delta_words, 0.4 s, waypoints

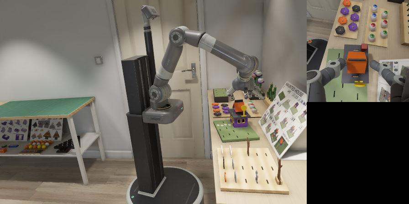R 466 450 1285, 8 81 58, 100 -3 -9, 56, tips 0 -41 176, 30 122 159, 0 38 178, -30 122 160. Base. Camera 649, -4 31 95, 99 12 0

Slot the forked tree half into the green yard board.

R up 16 near 11 tipaway 0 close 1t500500500i500503497m500501500r500504496 B500500500
